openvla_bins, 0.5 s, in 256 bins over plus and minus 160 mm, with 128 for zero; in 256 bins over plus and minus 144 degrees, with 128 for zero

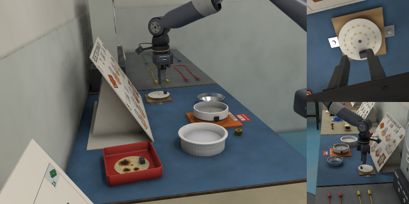R 35 -77 1201, 5 94 33, -21 -32 93, 32. Base. Camera 1225, -5 -94 -34

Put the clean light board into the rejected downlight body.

128 127 139 128 128 128 74 128 128 128
